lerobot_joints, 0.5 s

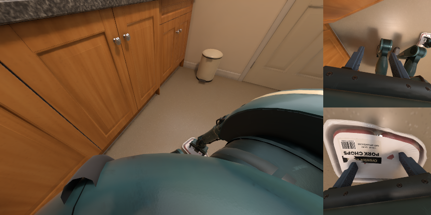R joints 28 37 -116 38 -66 12 65, 236 -431 51, 1 -2 -100, -93 -36 0, 98. L joints 148 63 -107 120 130 -106 59, 297 259 807, 1 -1 -100, 0 -100 1, 59. Torso joints 8. Base. Head -29 49. Camera 97 -37 933, 58 -32 -75, -48 -88 0
{"right_j1.pos": 28.0, "right_j2.pos": 36.5, "right_j3.pos": -116.4, "right_j4.pos": 37.7, "right_j5.pos": -65.9, "right_j6.pos": 11.9, "right_j7.pos": 65.4, "right_grip.pos": 89, "left_j1.pos": 148.2, "left_j2.pos": 62.7, "left_j3.pos": -107.4, "left_j4.pos": 120.1, "left_j5.pos": 130.0, "left_j6.pos": -106.4, "left_j7.pos": 59.2, "left_grip.pos": 54, "t1.pos": 7.8, "forward.pos": 0.0, "left.pos": 0.0, "turn_left.pos": 0.0, "pan.pos": -28.6, "tilt.pos": 48.8}

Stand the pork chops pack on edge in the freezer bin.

{"right_j1.pos": 28.2, "right_j2.pos": 35.7, "right_j3.pos": -119.0, "right_j4.pos": 37.5, "right_j5.pos": -58.5, "right_j6.pos": 11.0, "right_j7.pos": 85.9, "right_grip.pos": 90, "left_j1.pos": 148.2, "left_j2.pos": 62.4, "left_j3.pos": -107.4, "left_j4.pos": 119.9, "left_j5.pos": 130.1, "left_j6.pos": -106.5, "left_j7.pos": 59.3, "left_grip.pos": 54, "t1.pos": 7.2, "forward.pos": 0.0, "left.pos": 0.0, "turn_left.pos": 0.0, "pan.pos": -28.6, "tilt.pos": 48.7}
